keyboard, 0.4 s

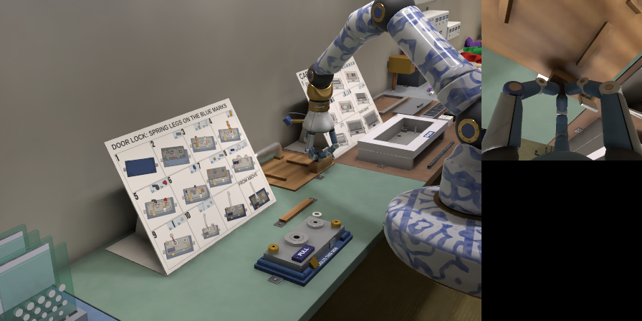R 217 558 1450, 0 100 0, 57 0 82, 10, tips 0 -13 133, 12 7 132, -10 6 133. Base. Camera 1426, -1 36 93, 100 2 0

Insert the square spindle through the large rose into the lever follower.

> x10 thumb 0 2 -2 index -3 -2 -2 middle 4 -2 -3
